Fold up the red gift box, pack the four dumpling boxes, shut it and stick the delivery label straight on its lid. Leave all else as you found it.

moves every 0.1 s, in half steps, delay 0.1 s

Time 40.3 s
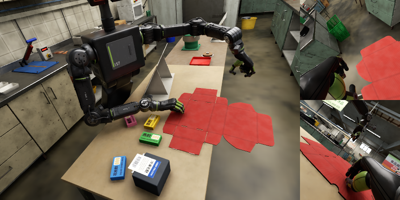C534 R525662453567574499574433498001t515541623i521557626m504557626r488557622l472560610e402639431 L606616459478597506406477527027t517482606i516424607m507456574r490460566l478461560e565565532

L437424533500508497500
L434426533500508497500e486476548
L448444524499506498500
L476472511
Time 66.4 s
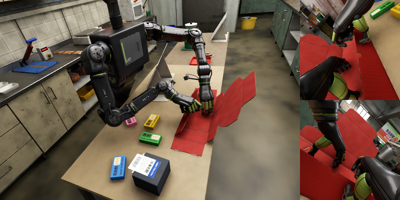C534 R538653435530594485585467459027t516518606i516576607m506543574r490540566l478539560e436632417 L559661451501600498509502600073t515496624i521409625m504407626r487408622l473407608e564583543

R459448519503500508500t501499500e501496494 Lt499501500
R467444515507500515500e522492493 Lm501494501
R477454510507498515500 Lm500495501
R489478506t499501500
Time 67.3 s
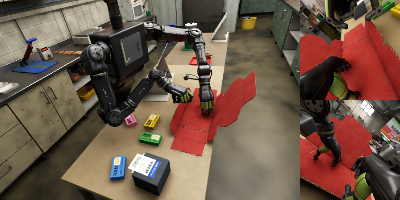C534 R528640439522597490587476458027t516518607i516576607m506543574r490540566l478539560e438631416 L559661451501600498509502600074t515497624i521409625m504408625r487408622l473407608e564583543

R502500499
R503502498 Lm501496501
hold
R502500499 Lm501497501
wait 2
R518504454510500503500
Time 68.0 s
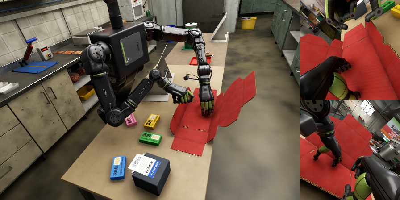C534 R529640439522597490587476458027t516518607i516576607m506543574r490540566l478539560e438631416 L559661451501600498509502600074t515497624i521409625m504408625r487408622l473407608e564583543

R532508407522498506500
R538508388528496507500 Lt498501500m501498501
R539510390528496507500
R539514392528498507500 Lm501498501
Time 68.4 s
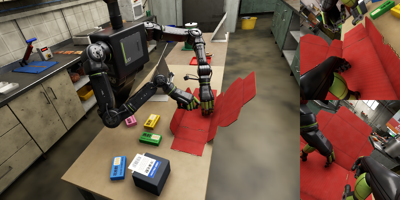C534 R534642424518598503589485457027t516518607i516576607m506543574r490540566l478539560e437627408 L559662451501600499509501600074t515498624i521409625m504408625r487408622l473407608e564583543

R540520394528498507500
R542530397526498505500 Lt498499500
R543536402526498505500
R544542409526498505500
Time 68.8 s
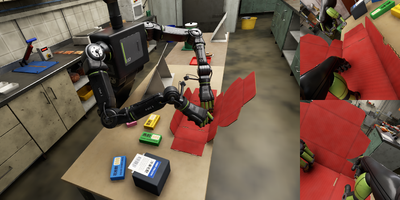C534 R542646405513597521590497457027t516518607i516576607m506543574r490540566l478539560e441620400 L559662451501600499509501600074t515498624i521409625m504409625r487408622l473407608e564583543

R544544419525498506500
R531544469518498504500 Lt497498501m501498502
R517540525
R490520553497498500500
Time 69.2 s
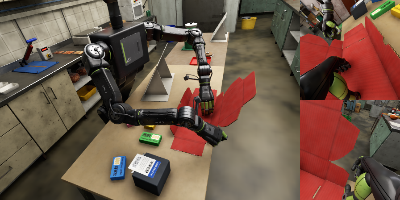C534 R551656388508591541591510459027t516518607i516576607m506543574r490540566l478539560e453614399 L559662451501600499509501600074t515499624i521409625m504409625r487408622l473407608e564582543

R466492551492494499500 Lt498499500m501498501
R453478551488488497500 Lt499496500i500502500m500501500
R453476561486484498500i500498500m500500501e448514492 Lt500491500i500505500m500503500
R470480576480482497500 Lt500485500i500507500m500503500
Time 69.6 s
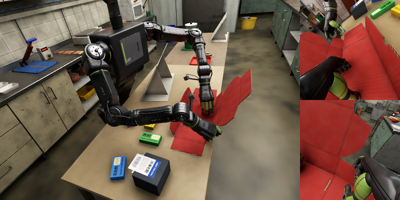C534 R548656395509593537592507461028t516518607i516579608m506543573r490540566l478539560e445618400 L559661451501600499509501600074t515498625i521409625m504410625r487408622l473407608e564582543

R493486583474480495500i501496500 Lt500487500
R519494578475482494500 Lt500489501i500504501m501502501
R538504569475484494500 Lt500492501i500503501m501501501
R534506547484488495500 Lt500494500i500502500
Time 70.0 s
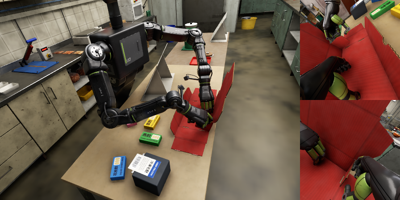C534 R544652411509597520596497474027t516518607i516576608m506543574r490540566l478539560e442621402 L559662451501600499510501600072t515498624i520410625m503410625r487408622l473407608e564582543

R515502519492494496500 Lt500495500i500501500m501500500
R490472500494500495500
R468438494492502493500 Lt500496500
R440440493488504491500 Lt500497501
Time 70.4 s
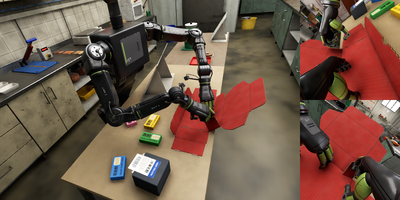C534 R547651417512599512597491479026t516518607i517575608m506543575r490540566l478539560e444622404 L559662451501600499510501600073t515498624i521410625m504410625r487408622l473407608e564582543

R412470494487506490500i500501500 Li501500500
R395498495487506490500i499501500 Lt500498501
R391512495487504490500 Lt500498500m500500501
R391522495487504490500
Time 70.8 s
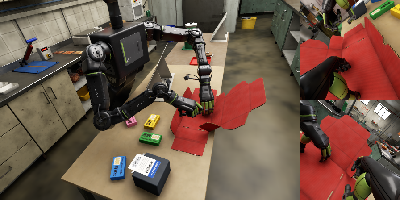C534 R531643415520598502595481476027t516518607i517575608m506543575r490540566l478539560e427623401 L559662451501600499510501600073t515498625i521410625m504410624r487408622l473407608e564582543

R396526496487504490500
R432520499491502494500
R474508499
hold
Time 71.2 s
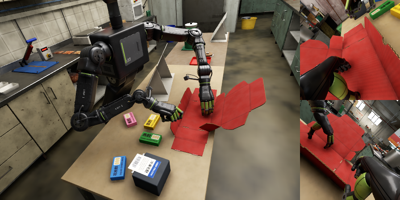C534 R510647414527596493593472476027t516518607i516576608m506543575r490540566l478539560e402622402 L559662451501600499510501600073t515498624i521410625m503410625r487408622l473407608e564583543

hold
hold
hold
R503534498
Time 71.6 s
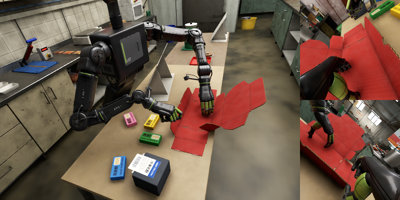C534 R510648414527596493593472476027t516518607i516576608m506543575r490540566l478539560e402621402 L559662451501600499510501600073t515498624i521410625m504410625r487408622l473407608e564583543

R509562496500498500500
R526546491500490500500e514498492
R544514489501480502500
R553494490500472503500
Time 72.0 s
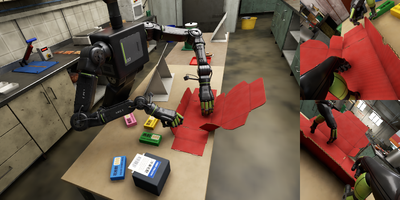C534 R512656413527596494594473479027t516518607i516576608m506543575r490540566l478539560e403622403 L559662451501600499510501600073t515498624i521410625m503410625r487408622l473407608e564583543

R550486497500464503500
R548484504501462504500
R544484512501462504500
R540486522499462508500
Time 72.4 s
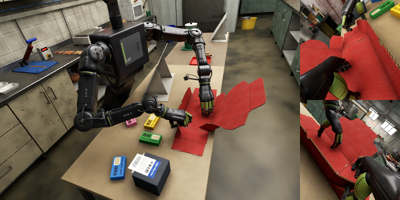C534 R523655412525597500597475503027t516517607i516576608m506543575r490540566l478539560e414615393 L559662451501600499510501600073t515498624i521410625m504410625r487408622l473407608e564583543

R535490529497464512500t499500499
R528494537497466515500
R522496541498466517500
R517498545495466516500
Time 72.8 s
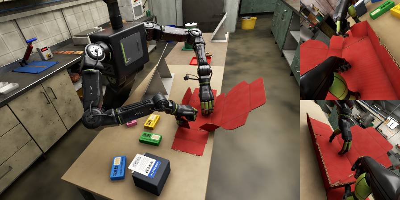C534 R530653417517598504595482526027t516517607i516576608m506543575r490540566l478539560e428610388 L559662451501600499510501600073t515498624i521410625m504410625r487408622l473407608e564583543

R514500547493464513500t501500500
R506502551496464511500
R500502550496464508500
R492504546498462504500
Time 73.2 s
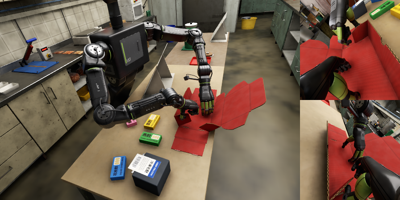C534 R533653428505600503584495554027t515517606i516576608m506543575r490540566l478539560e440607388 L559662451501600499510501600073t515498624i521410625m504410625r487408622l473407608e564583543

R488504540500462500500
R487494530500470500500t501501500
R492478519500482500500
R501448494500502500500
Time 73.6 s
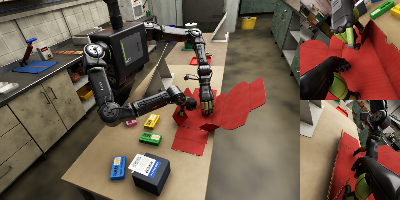C534 R531653436503600503567496574027t516517606i516576608m506543575r490540566l478539560e445607390 L559662451501600499510501600073t515498624i521410625m504410625r487408622l473407608e564583543

R503428465500516500500
R495444431503508500500
R483474405503490500500t500499500
R479490393502482499500
